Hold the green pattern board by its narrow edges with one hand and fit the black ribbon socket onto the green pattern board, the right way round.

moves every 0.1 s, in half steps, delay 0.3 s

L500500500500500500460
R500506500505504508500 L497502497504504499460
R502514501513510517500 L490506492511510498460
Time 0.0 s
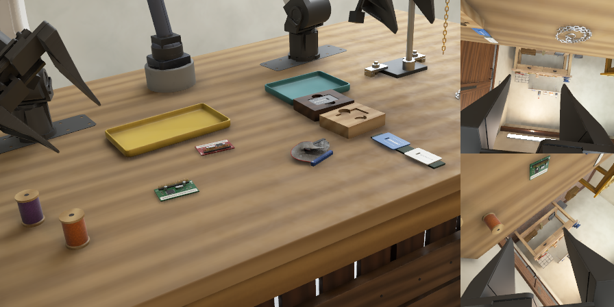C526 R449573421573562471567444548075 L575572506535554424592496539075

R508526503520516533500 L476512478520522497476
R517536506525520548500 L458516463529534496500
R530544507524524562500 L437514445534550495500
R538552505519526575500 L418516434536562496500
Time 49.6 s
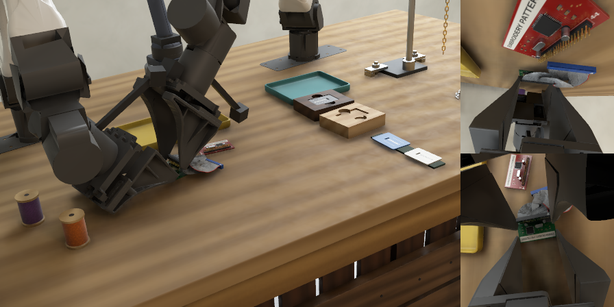C526 R468600442540582541564507423054 L472598445447571454565499424047

L498546495503500499500
L498544495503500499500
L498542493
hold
L498544493
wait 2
L501554509508500496500
L506566524515500493500
L515586540525500490500
L526606556533498484500
L538630578544498480500
L547654598554496475500
L553666611561496473500
L559674619564496470500
L558668621564496470504
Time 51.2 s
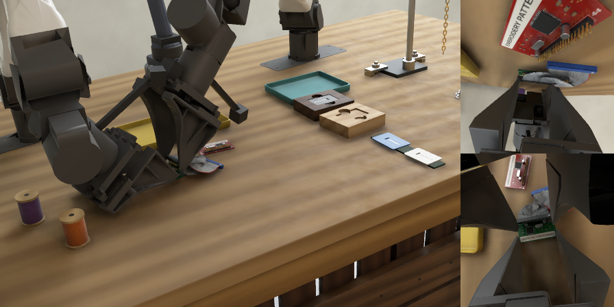C526 R468600442540582541564507423054 L472598444447571454564499423047

hold
hold
hold
hold
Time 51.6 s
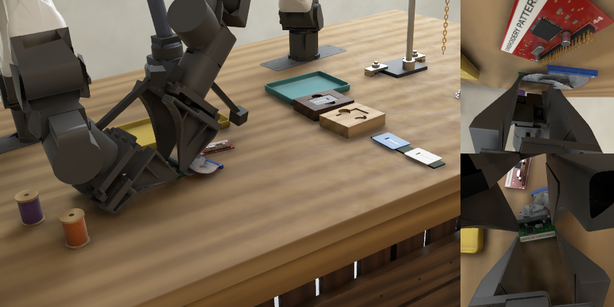C526 R468600442540582541564507423054 L472600445447572455564499423047

R487524495494496511500 L568688646574496465500
R484526496493496512500 L580712672583496458500
R484528496 L593744696594494453500
L605770715601494450500
L609778721602492448500
L609778721602492448500
L607768720
L608764718600492447500
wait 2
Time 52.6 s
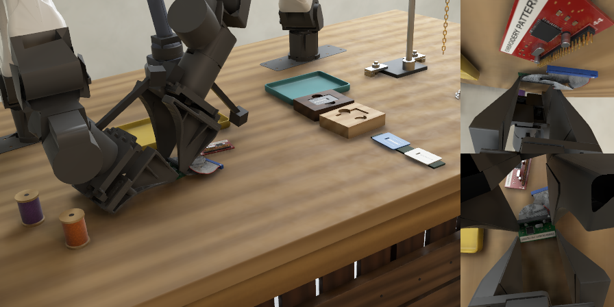C526 R468601442540582541564507424054 L472603446448574457564500423048

R500500500500500500500 L500500500500500500500
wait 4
L500520523511502498510
L495510532515504499505
L493502536
L494492534515502501500
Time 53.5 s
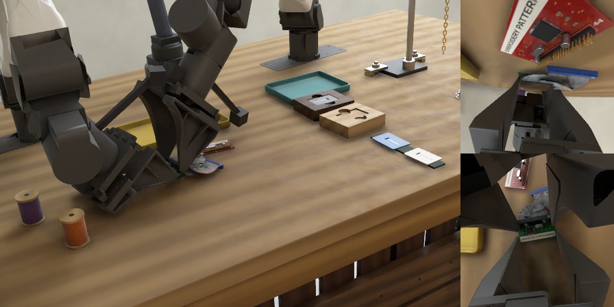C526 R469600443540582541564507423054 L471599444446571454564500423047

L499482532515498501500
L501474532515496501500
L503474533515492501500
L504476531515492499500
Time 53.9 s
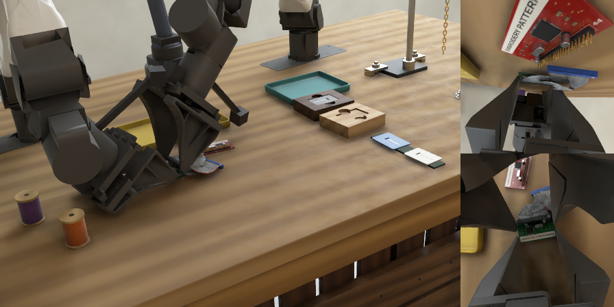C526 R469600443540582541564507423054 L471599445445571455564500423052

L501478526
L498482523
hold
hold
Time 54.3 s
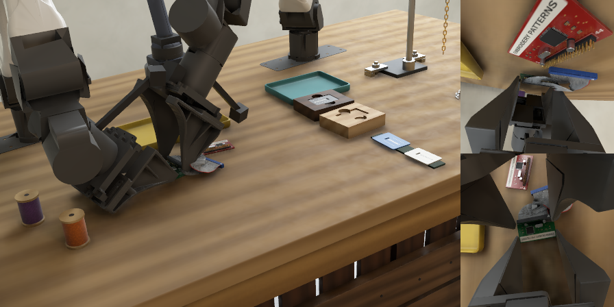C526 R468600443540582542564508424054 L472599446446572456566503425053

hold
L497482520508498501500
hold
L497482520508498501504
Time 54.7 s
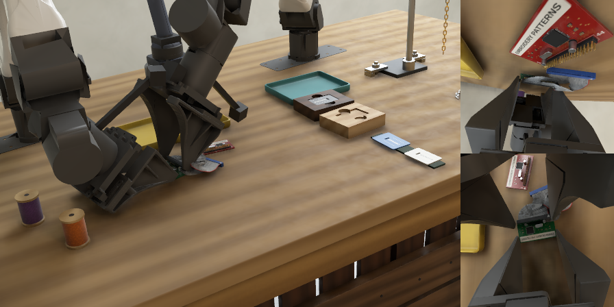C526 R468600443540582542564508424054 L472599446447572456566504425053

L499482519507498498500
L503484514505496498500
L505478510503496497500
L504470508501496498500
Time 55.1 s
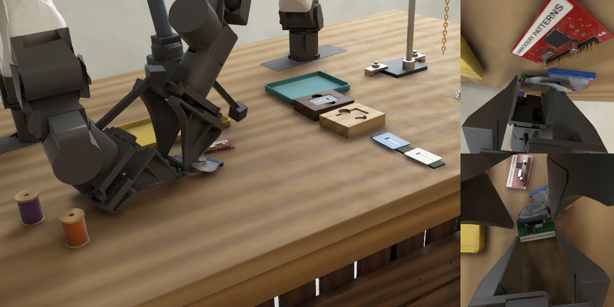C526 R468600443540582542564508424054 L472599447446572456566504425057

L504468506
hold
L502470507
L502474507
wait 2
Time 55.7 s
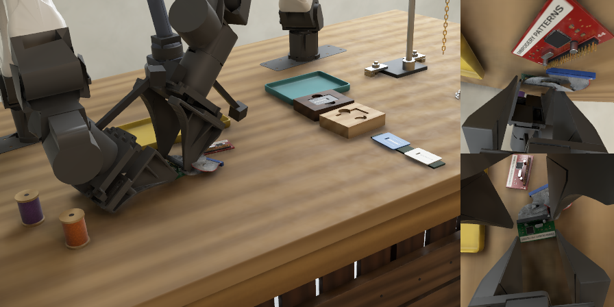C526 R468600443540582542564508424054 L472599447447573456566504425057

L499462496494498500500
L497450484487498502500
L496444477484496503500
L495438473482496502500
L495438473
L495440473
L494444476
L493450478
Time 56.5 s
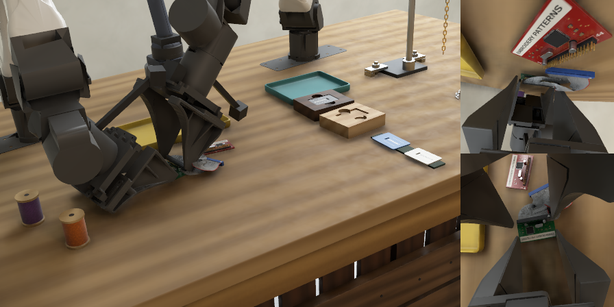C526 R468600443540582542564508424054 L472598446447573456567503426057

L494452481486500503500
hold
hold
L492446480483500505500
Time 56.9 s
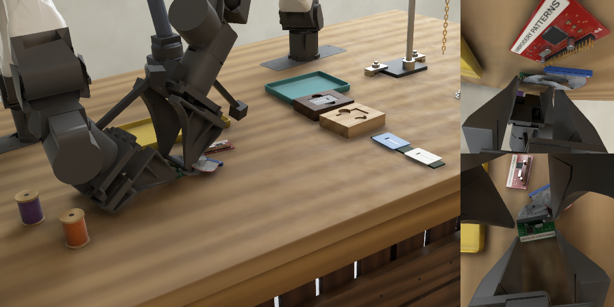C526 R468600443540582542564508424054 L472598446448572455567503426057

L493440478
L491438478483500506500
hold
L492444480483500505500
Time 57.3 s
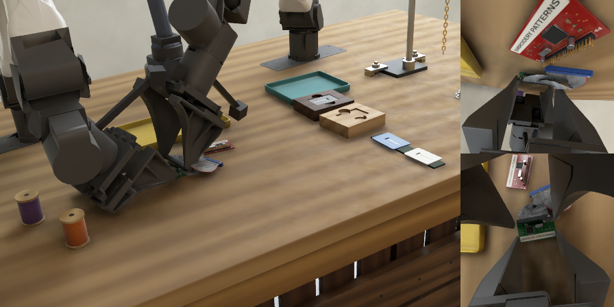C526 R468600443540582542564508424054 L472598446447572455567503426057

L492452482
L494456483486500503500
hold
hold
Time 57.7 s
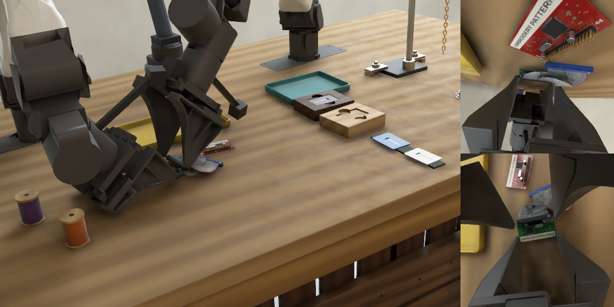C526 R468600443540582542564508424054 L472597445447572454567502426057

L501482498497496501500
L507502509505494498500
L509506512508492496500
hold
L507504511507494498500
L503502510505496498500
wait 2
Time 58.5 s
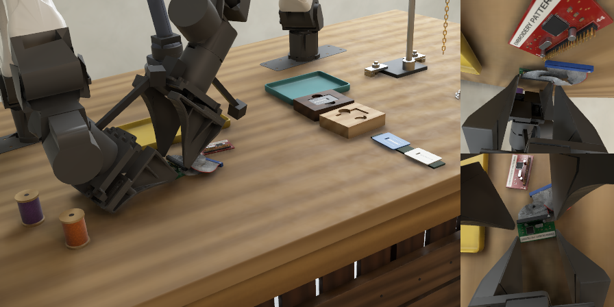C526 R468600443540582542564508424054 L472597445448572454568502427057

R494512494496498505500 L501504504503498499493
R490520492493498508500 L499506504503500499500
R488522491492498510500 L499506502500500500493
hold
hold
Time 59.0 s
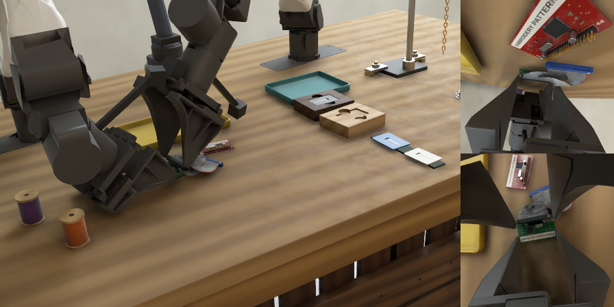C526 R468600443540582542564508424054 L472597446448572454568503427050

hold
L499506502501500498493
L499506502501500498504
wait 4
L506542519513500494500
L513580539523500489500
L523618566538500484500
L533654595551500478500
L546688625563500472500
L556716655576500466500
L565740677586500461500
L573760697593500460500
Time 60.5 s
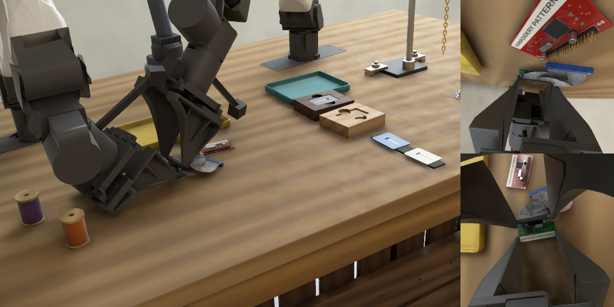C526 R468600443539582541564508424054 L472598446448573455568503426047

L573764701596500458500
L573764703
L570748698
L571746696592498459500
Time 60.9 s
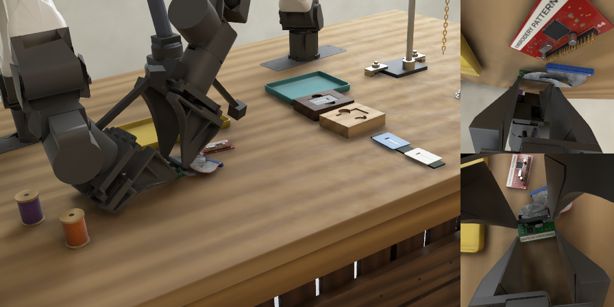C526 R468600443539582541564507424054 L472599447448574456567503426048

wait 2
R488524493492498510500 L560708669576498466500
R486528493491498512500 L547670639561500473500
R484530492491496514500 L537630609545500480500
R482532491 L527592582531500486500
R482534491 L519560558521500490500
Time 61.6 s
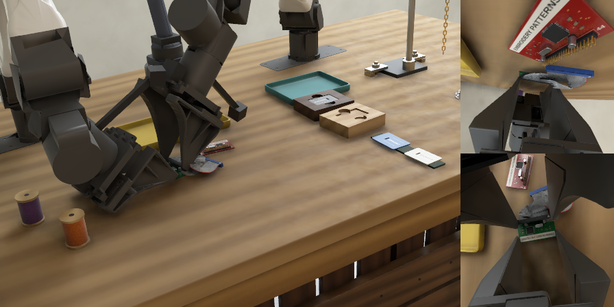C526 R468601443539582541564507424054 L472602447449574457567504426048

L510520536508502495500
L502480511496502501500
R484530492 L494450494486502503500
R491518495495500509500 L497470497496502501500
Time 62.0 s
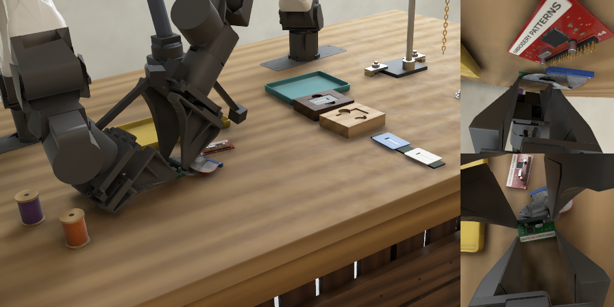C526 R468601443539582541565507424054 L472599446447570453567501426048

R498508495497500503500 L501496504506502494500
R499504496 L502504507509502493500
hold
R498508493494500504500
L501508504
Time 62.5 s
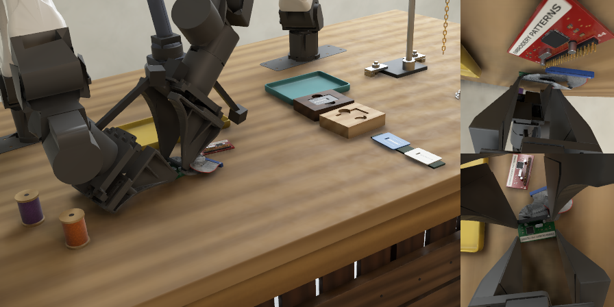C526 R468600443540582541565507424054 L472598446446570452567501426048

hold
R495510490494500506512 L501510504505500498510
R497508490494500504500
R499506491 L499508502
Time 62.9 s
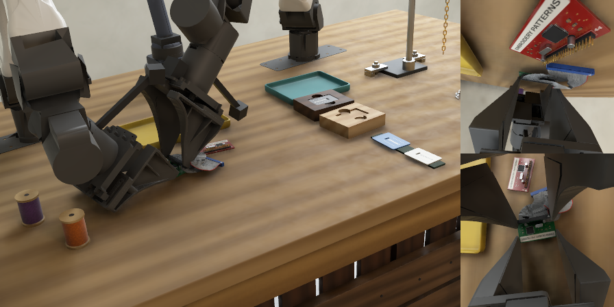C526 R469600443541581542565507424054 L472598446447571454567502426048

R501504492
R501502492496500501500 L499506502503502497500
R498490489494500500500 L506494506501502498500
R494478487492498499500 L514480514498504499500
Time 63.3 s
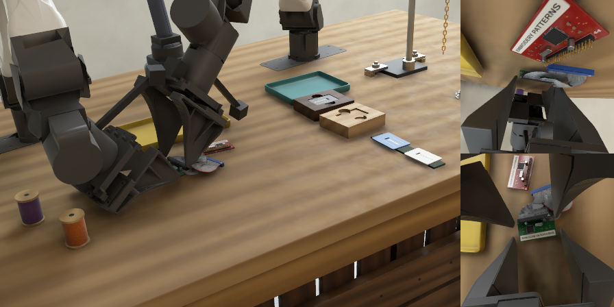C526 R468600443540582542565508424066 L472598446447572454567502426058

R490466488494498500500 L520470520
R485454488496496501500 L523460530500506500500
R475434487495496502500 L532442541
R468416484494496506500 L540422547
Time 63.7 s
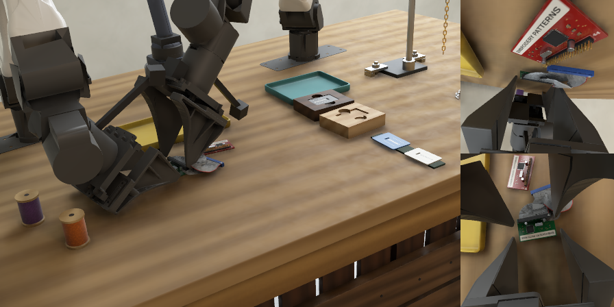C526 R468600443540581542564508424066 L473598447448572454567502426058

R461402484491496507500 L550410555
R461396484491496507500 L553408558
R466406481490498505500 L549420552499504502500
R473424482488498504500 L539440544499504502500
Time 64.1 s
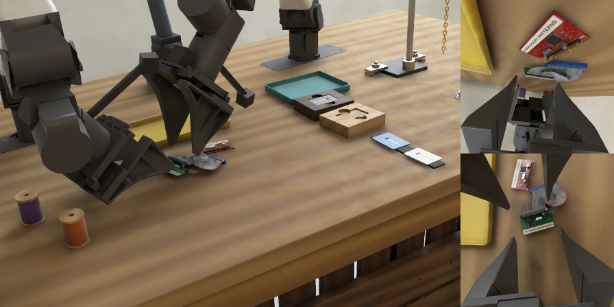C526 R466594441539582542565508424066 L477593451448572455567502425058

R481448487 L527466537
R485466495
L510496525
hold
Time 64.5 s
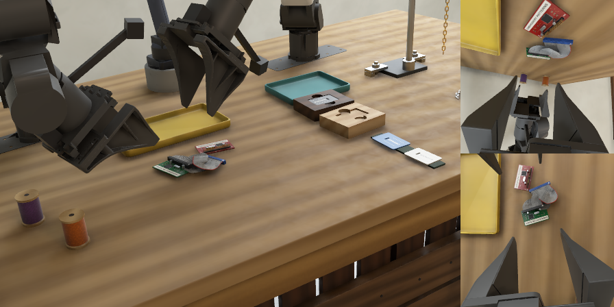C526 R463582438539584538564505423066 L483581456447570452567500426058

L507492515502502501500
L507492515
hold
hold
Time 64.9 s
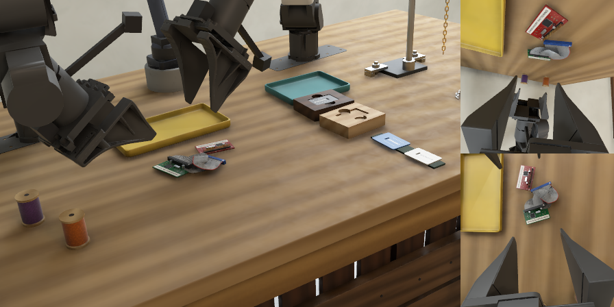C526 R463581438538584538565506424066 L484582457447571454567501425058

hold
hold
hold
hold
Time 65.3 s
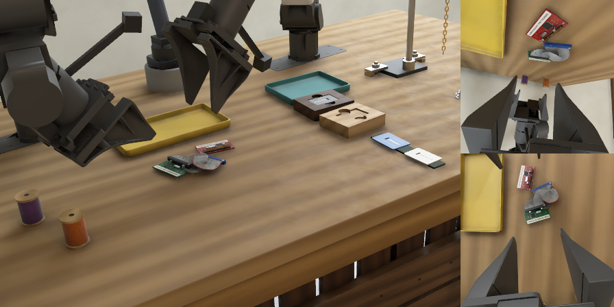C526 R463581438538584538565506424066 L484582458447571454567501425058

hold
hold
hold
hold
